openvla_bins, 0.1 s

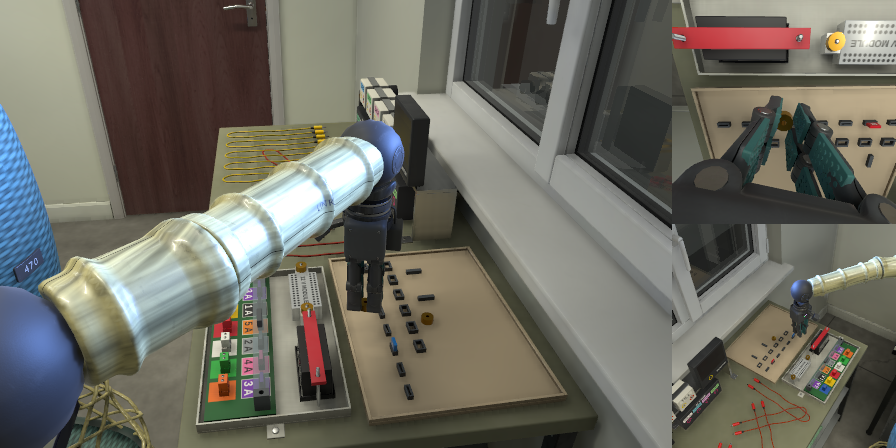R 44 107 816, 0 86 52, 15 -51 85, 16. Base. Camera 620, 0 -86 -51

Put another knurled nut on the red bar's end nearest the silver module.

114 127 128 128 95 108 0 128 128 128
